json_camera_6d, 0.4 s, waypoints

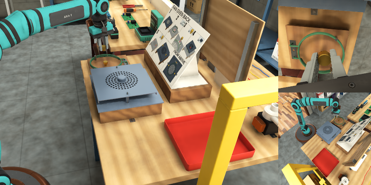R -183 -232 1379, 3 77 63, -84 36 -40, 23. Camera 1649, 3 -81 -59
{"arm": {"position": [-0.183, -0.232, 1.379], "rotation": [0.540, 0.518, -0.663, -0.841, 0.362, -0.402], "gripper": 0.023}}

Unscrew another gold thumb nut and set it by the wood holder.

{"arm": {"position": [-0.213, -0.181, 1.460], "rotation": [-0.388, 0.545, -0.743, -0.922, -0.241, 0.304], "gripper": 0.000}}
